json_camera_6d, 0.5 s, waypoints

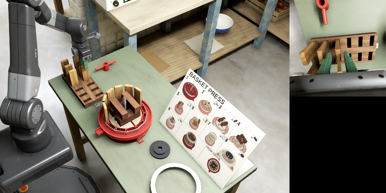R -300 -160 1575, -2 67 75, 57 62 -54, 30. Base. Camera 1210, 1 -66 -75
{"arm": {"position": [-0.300, -0.160, 1.575], "rotation": [0.820, -0.418, 0.391, 0.572, 0.619, -0.539], "gripper": 0.030}, "base": [0.000, 0.000, 0.000]}

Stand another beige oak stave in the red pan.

{"arm": {"position": [-0.300, -0.155, 1.581], "rotation": [0.820, -0.419, 0.390, 0.572, 0.619, -0.538], "gripper": 0.000}, "base": [0.000, 0.000, 0.000]}
